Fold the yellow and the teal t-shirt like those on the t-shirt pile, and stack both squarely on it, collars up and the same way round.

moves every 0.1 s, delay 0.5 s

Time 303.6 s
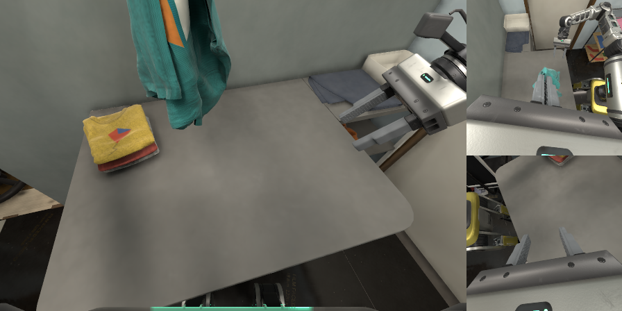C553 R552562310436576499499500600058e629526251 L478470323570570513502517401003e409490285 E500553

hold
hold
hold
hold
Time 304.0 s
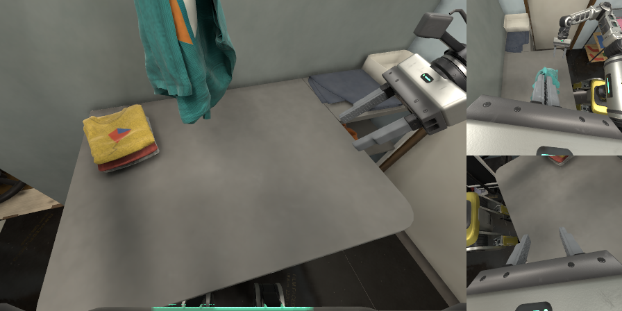C553 R552562310436576499499500600058e629526251 L478470323570570513502517401003e409490285 E500553

E500490
E500468
E500444
E500433
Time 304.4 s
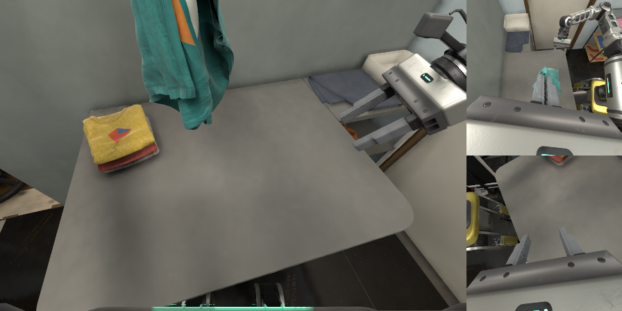C553 R552562310436576499499500600058e629526251 L478470323570570513502517401003e409490285 E500553

E500445
hold
hold
hold
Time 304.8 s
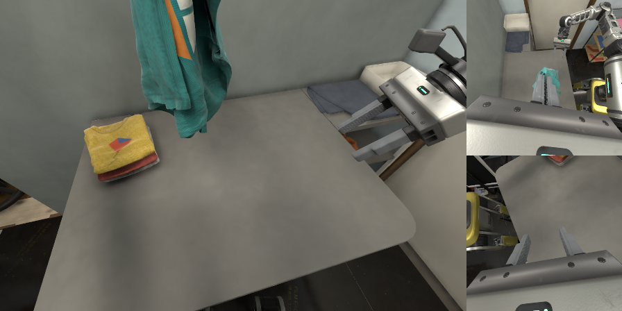C549 R552564309436576499499500600058e629527250 L478472322570570513502517401003e409492284 E500549

hold
hold
hold
hold
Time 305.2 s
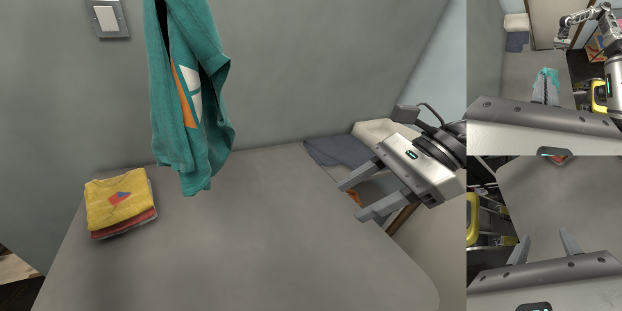C536 R552569306436576499499500600058e629532248 L478477320570570513502517401003e409497282 E500536

hold
hold
hold
hold
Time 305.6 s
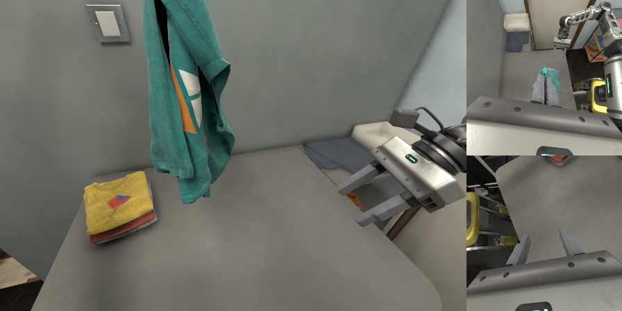C536 R552569306436576499499500600058e629532248 L478477320570570513502517401003e409497282 E500535

hold
hold
hold
hold
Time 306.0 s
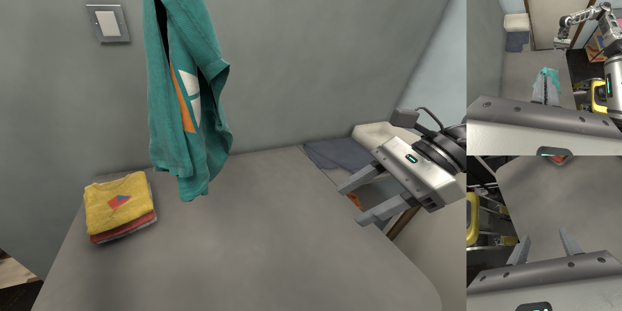C536 R552569306436576499499500600058e629532248 L478477320570570513502517401003e409497282 E500535

hold
hold
hold
hold
